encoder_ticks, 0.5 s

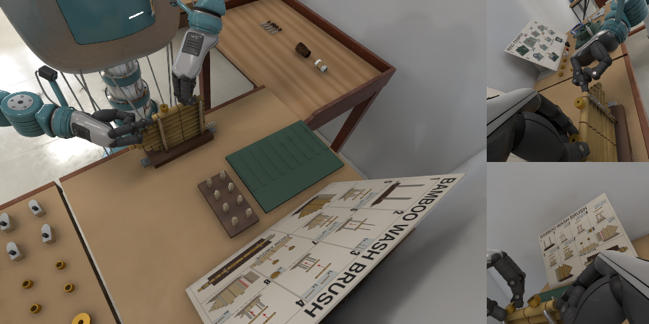R joints 7 46 -43 116 -58 0 168, 395 -65 132, 9 97 -24, 99 -7 10, 0, tips 21 44 80, 17 49 125, 6 43 75. L joints 102 36 -115 125 50 -42 53, 398 43 156, 1 0 -100, -58 82 -1, 9, tips 24 -34 124, 21 -63 126, 5 -53 122. Torso joints 338. Base. Camera 802 -163 586, -39 39 -84, 60 80 9
2126,2569,1559,3363,1384,2043,3960,0,21,44,80,17,49,125,6,43,75,3206,2456,738,3466,2617,1571,2652,9,24,-34,124,21,-63,126,5,-53,122,338,0,0,2048

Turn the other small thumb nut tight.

2129,2568,1554,3359,1384,2042,3959,0,21,44,80,15,59,127,6,43,75,3206,2449,735,3464,2625,1572,2650,27,17,-28,124,22,-70,126,6,-69,126,338,0,0,2048
